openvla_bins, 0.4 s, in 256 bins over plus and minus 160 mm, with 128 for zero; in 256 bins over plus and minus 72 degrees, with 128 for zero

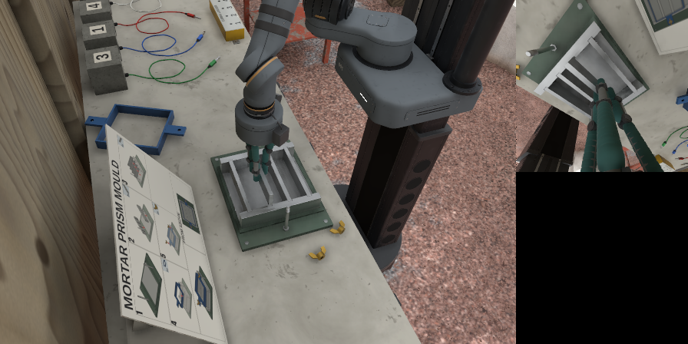R 0 -2 1049, -1 64 77, -95 23 -21, 18. Base. Camera 894, 1 -64 -77

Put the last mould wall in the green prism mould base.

128 132 132 128 128 128 17 128 128 128
